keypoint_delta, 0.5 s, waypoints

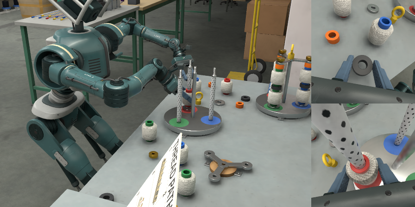R 150 610 1413, 74 67 5, 7 0 -100, 57. L 184 650 1776, 36 67 -65, -87 0 -49, 43. Base. Camera 698, 0 41 91, 100 0 0

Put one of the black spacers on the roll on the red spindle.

R499507500499500520502501480 L495420422500500502485500488
